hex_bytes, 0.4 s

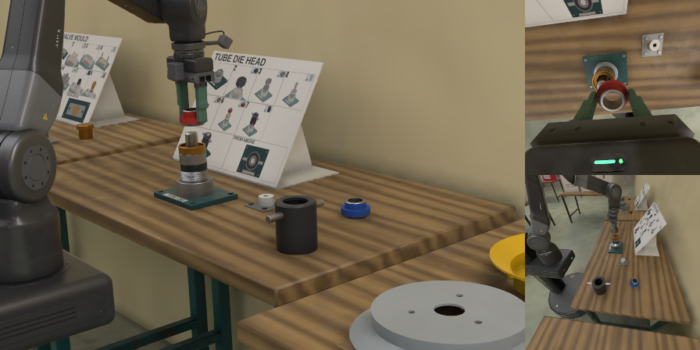R -160 335 1807, 0 100 0, 61 0 -80, 57. Base. Camera 523, -1 25 97, 100 4 0

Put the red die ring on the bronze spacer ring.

83C72286E7F97FA800937800800800
